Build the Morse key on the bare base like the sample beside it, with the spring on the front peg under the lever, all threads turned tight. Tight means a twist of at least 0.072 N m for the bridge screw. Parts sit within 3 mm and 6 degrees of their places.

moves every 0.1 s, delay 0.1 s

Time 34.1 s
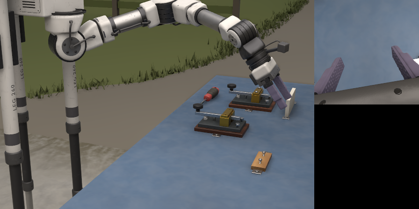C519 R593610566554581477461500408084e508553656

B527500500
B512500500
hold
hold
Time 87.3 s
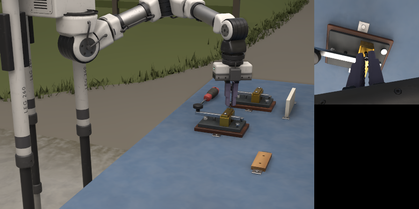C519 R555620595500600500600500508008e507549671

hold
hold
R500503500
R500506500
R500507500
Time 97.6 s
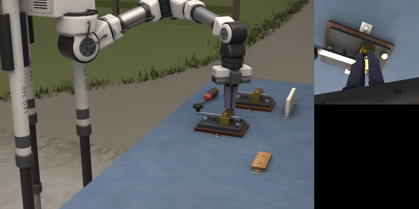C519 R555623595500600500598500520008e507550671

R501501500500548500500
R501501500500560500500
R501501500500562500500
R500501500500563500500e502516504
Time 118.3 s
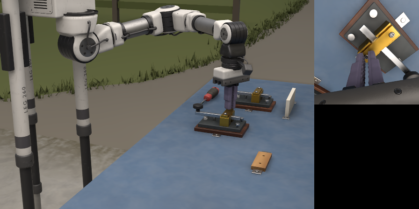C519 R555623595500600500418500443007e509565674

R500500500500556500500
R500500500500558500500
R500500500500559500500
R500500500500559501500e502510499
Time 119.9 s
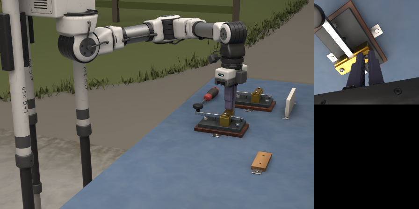C519 R555623595500600500567500575008e510573674

R500500500500500500511
hold
hold
hold
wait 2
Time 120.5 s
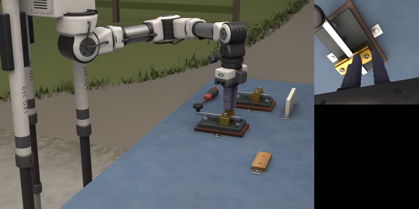C519 R555623595500600500567500574018e510573674

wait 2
R500492500500500500534
R499483502500499500500
R499474513499490501500
R499471525498479502500
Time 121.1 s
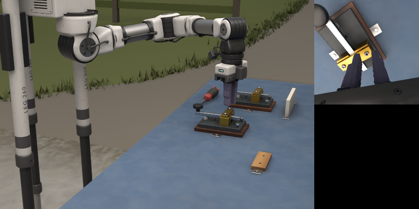C519 R554619596500600500566500575024e510571674

R499476535497464503500
R497486537496453504500
R497494536496448505500
R498497532496447507500
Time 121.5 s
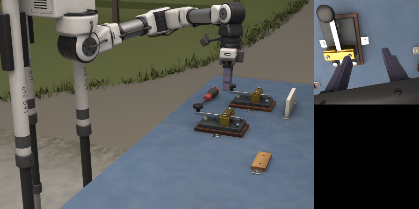C519 R554610610497600494517506598052e502567683

R499499529497447508500
R498500527498447509500
R498501526498447510500
R498501526498447511500
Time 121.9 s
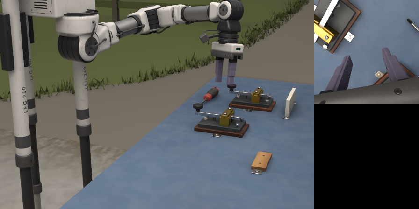C519 R553610622493599486445508583052e494566691

R498502525499447512500
R498502524500448513500
R498502523500448514500
R499502523500448515500
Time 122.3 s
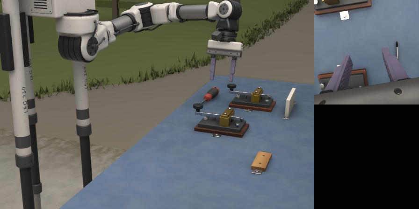C519 R552611632489597478403494523052e486565697

R499502523501448516500
R498503523502449518500
R498503523502449519500
R499504523503450519500
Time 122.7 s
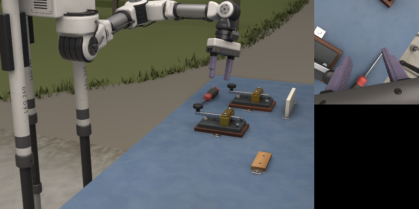C519 R552611640486595471412475460052e480561700

R498505524503450520500
R498504524504451521500
R498505525504451522500
R499506525504452523500
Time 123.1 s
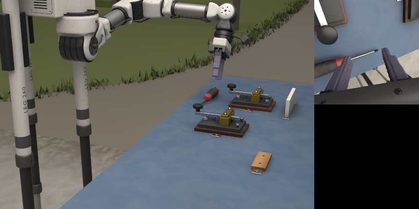C519 R551613651482591463478459411052e476558701

R498508527505452524500
R498509528506453526500
R498511531506454526500
R498514532506456526500
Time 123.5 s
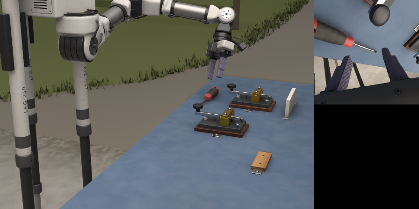C519 R550617662478587455552471419052e474554701

R498520530506462523500
R499523525505470519500
R499522515503483511500
R500517506501494504500
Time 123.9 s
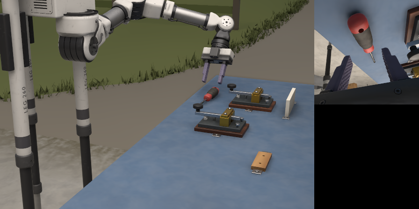C519 R550625674476583450589498455052e475555701

R500510501
hold
hold
hold
R500505499
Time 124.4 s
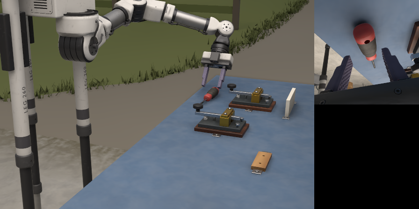C519 R550628674476583449590500456052e476558701

R500510497
R500514496
R501514496500501500500
R501514496
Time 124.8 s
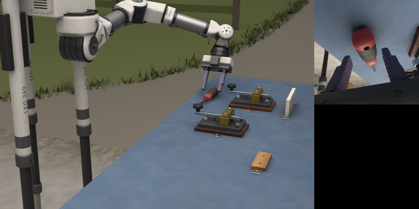C519 R550632673476583450590500456052e477559701

R500512496
R500507498
hold
R500500500
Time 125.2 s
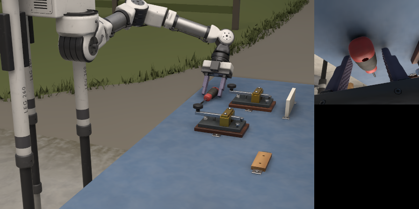C519 R550636672475583450589500455052e478562701

hold
R500500500500500500460
R500500500500500500460
R500500500500500500460
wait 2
R500500500500500500460
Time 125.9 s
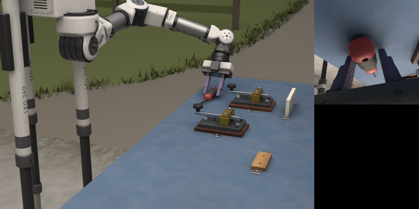C519 R550636672475583450589500455034e478562701

hold
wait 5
R500493500e501492498
R500484498501501500500e499486497
R500470489502503497500
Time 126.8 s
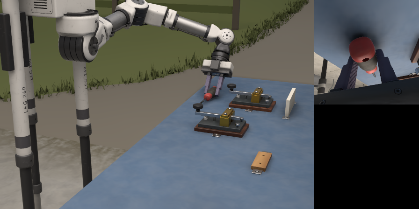C519 R550635672475583450589500455033e478561701

R500461477503505493500
R500457466505509488500e484473499
R501458459507514482500e481483503
R502461454509518477500e482497507
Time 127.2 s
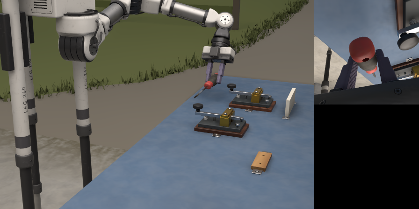C519 R550621664480587456586494449033e474550700

R503462453510520474500e485498506
R503464452511522471500e490500504
R504466452512523470500e493495501
R504468451512524469500e499500500
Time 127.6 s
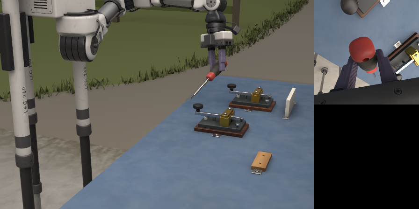C519 R551604642508596474557474422033e468548702

R505468450512524469500e502496498
R504469449512524469500e509503497
R504469447512523470500e514500494
R504469444512523471500e520501492
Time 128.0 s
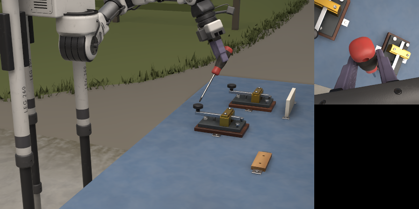C519 R552591622543589482515474405033e468547701

R503470442511522472500e527501487
R502473440510520474500e531498482
R501478440509517477500e538503478
R500488446507513483500e538503475
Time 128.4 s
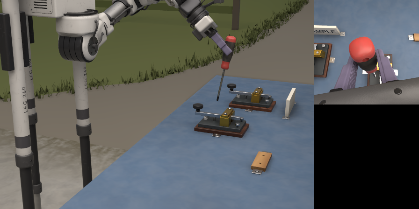C519 R554580598568570478478491403033e479547696

R499498456504508489500
R499507475502504494500
R499511490
R500508499
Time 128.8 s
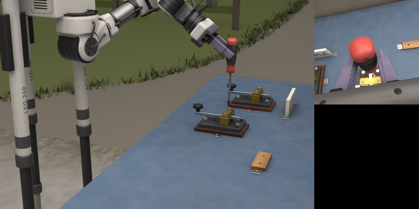C519 R553579583575561475468500405033e491546687

hold
R500500500
R500500500
hold
R496502500500501500500
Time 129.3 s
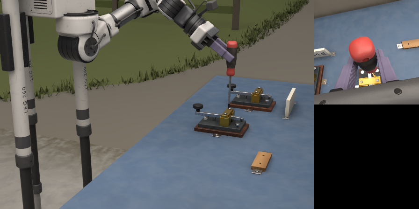C519 R553581582575561474468500405033e492547686

R493504499
R493505499499501500500
R496506500499501500500
R498506500500501500500
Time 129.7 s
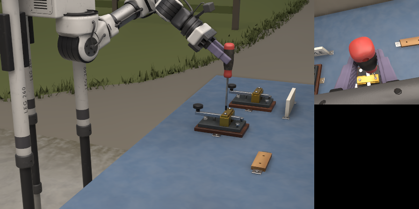C519 R551583582575561473466499406033e492548687

R499505500
R500505500
R500505501
R500504500
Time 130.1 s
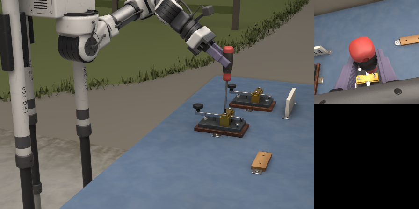C519 R551585582575561473466500406033e492549688

R500503500
hold
hold
R500504500500507501500
R500504499500514501500
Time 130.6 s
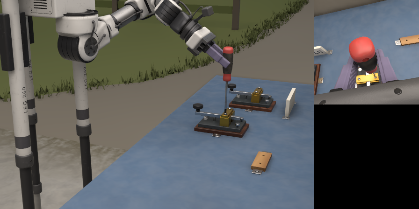C519 R551585582575560472465500406033e492550688

R500505500500517501500
R500504499500518501500
R500504499501518501500
R500504499501518501500e489511510
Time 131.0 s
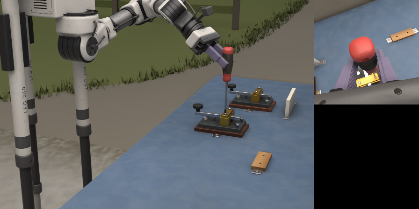C519 R550585582566560455444500417033e487557694

R500504499501518501500e490510510
R500504500501518501500
R500504500501518501500
R500504500501518501500
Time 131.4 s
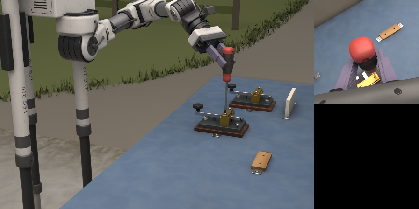C519 R550585582553560440425500434033e483561698

R500504499501518500500
R499504499501518500500
R499504499501518500500
R500504499501517500500
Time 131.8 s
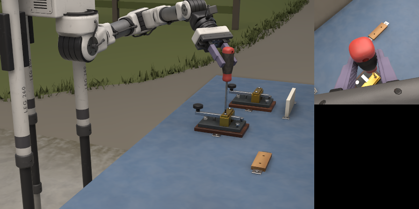C519 R550585582537560429411500454033e484570699

R500504499500512500500
hold
R500499499
R500494498
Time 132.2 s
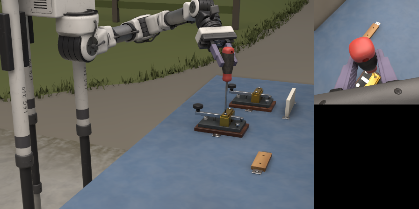C519 R550585582528560425406499465033e486576698

R502490497
R503486496
R504484496
R502494497
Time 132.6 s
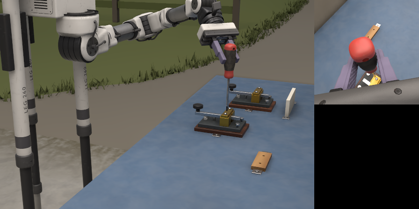C519 R551581580527561425406500466033e488574697

R503500498
hold
hold
hold
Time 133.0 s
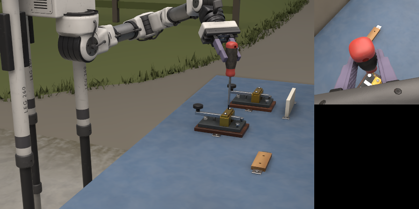C519 R552581580527560425406500466033e489573696

R500495501500498500500
R502489504500495500500
R505486511500487500500
R508488517500480500500
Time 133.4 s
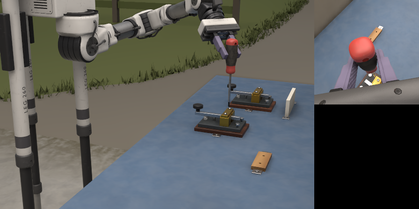C519 R552578581531560426408500461033e488571696

R510493522500474500500
R511498524500472500500
R510505523500475500500
R508509519500479500500
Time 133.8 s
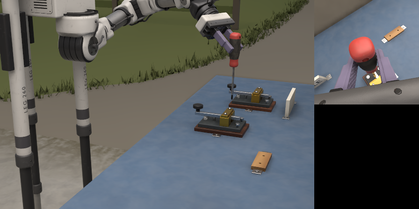C519 R557576589555561442427500431033e479558699

R504512512500487500500
R501511505500493500500
hold
R500502500
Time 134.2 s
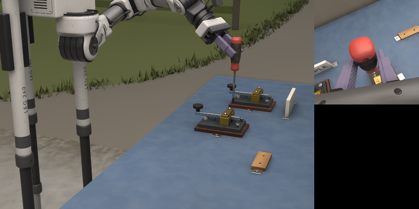C519 R558580594564561452440500420033e475552700

hold
R500500500
hold
R497502500500502500500
R494505501500504500500
R493506501
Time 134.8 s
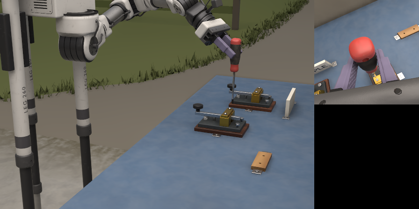C519 R557581594563561451439500421033e475552700

R496506501500502500500
R498506500
R499505500
R500505500
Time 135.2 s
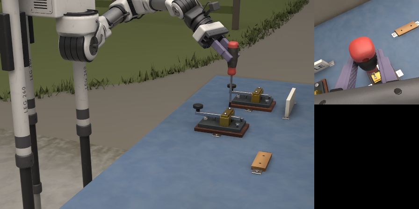C519 R556584594561561449437500423033e474555701

R500505500
R500504500
R500503500
hold
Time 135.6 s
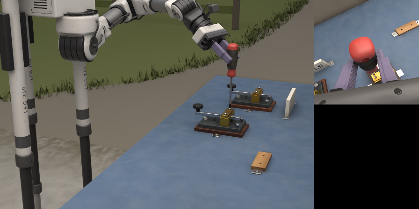C519 R556585594562560449437500423033e474555702

R500502500
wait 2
R500503500501507501500
R500504500501514501500
R500504500500517501500
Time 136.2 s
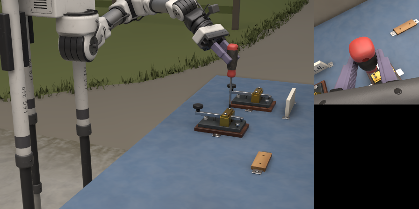C519 R556585594558560446432500427033e474556702

R500504500501518501500
R500504499501518500500
R499504499501518500500
R499504499501518500500
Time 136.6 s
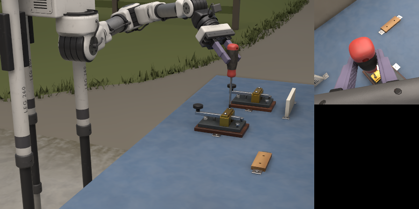C519 R555585594543561433416500445033e475566703

R500504499501518500500
R499504499500519500500
R499504499500519500500
R499505498500519500500
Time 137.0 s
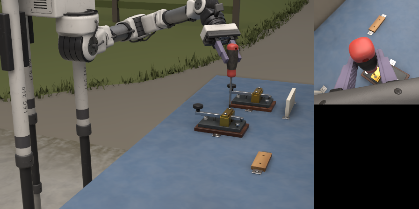C519 R555585594526561425405500468033e480576701

R499505498500519500500
R499505498500519500500
R499505498500518501500
R499505498500512501500
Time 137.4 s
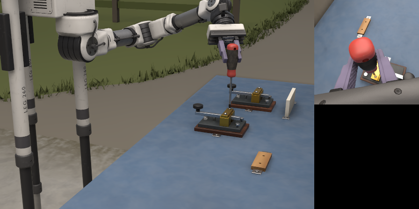C519 R555585594507561421400500491033e487582697

R499504498
R499499498
R500494498
R501490496
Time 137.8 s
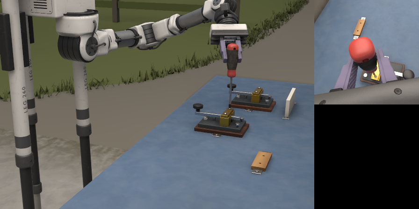C519 R555585594502561421400500498033e490583695

R501487495
R501485494
R501485495
hold
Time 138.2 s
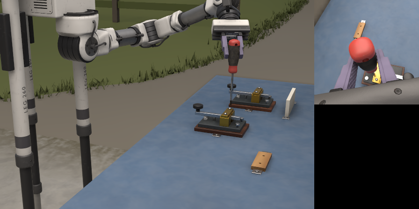C519 R555581592501561421400500499033e492580693

R502501499500500500500
R500500500
hold
R500499501
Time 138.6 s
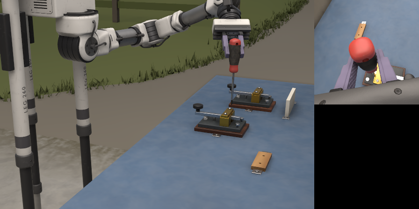C519 R556581591501561421400500499033e493580693

R500495505
R499492511500499501500
R498499527501494509500
R497509544503488519500
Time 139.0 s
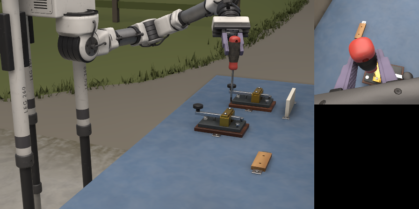C519 R556579593501561421400499499033e492580694

R497519554505480529500
R496524555507475536500e473484517
R496526551508472540500e475478514
R496526547510470540500
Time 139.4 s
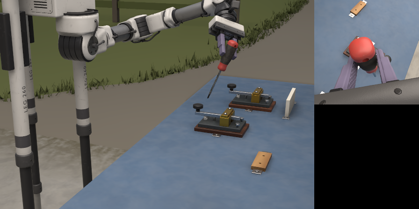C519 R554587616496566425415458468033e482576700

R496526543511469539500
R497524540511468538500
R497525540512467537500
R497525539513466536500
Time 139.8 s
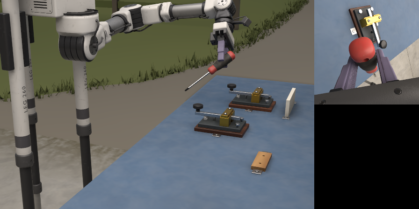C519 R553596631490572431462433436033e475567703

R497526539514466535500
R497527539515465534500
R497529540515465533500
R496531542516465532500
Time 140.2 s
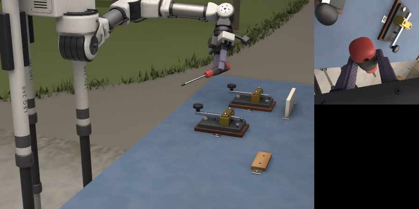C519 R552608649483578440539449423033e473558703

R497534543516466529500
R497535541515469526500
R497535535512475520500
R498533527509483513500
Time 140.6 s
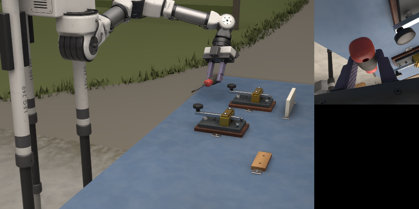C519 R550622666476582448583489446033e475554701

R499530516505491506500
R500525507502497502500
R500518502
R500511500
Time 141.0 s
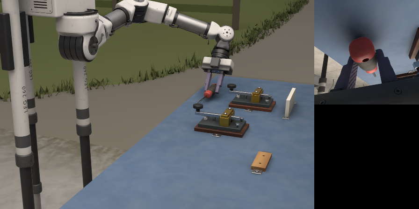C519 R550634672475583450589500455033e478558700

hold
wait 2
R500500500500500500515
hold
hold
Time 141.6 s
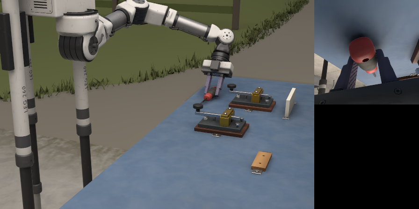C519 R550636672475583450589500455033e478560701

hold
hold
hold
hold
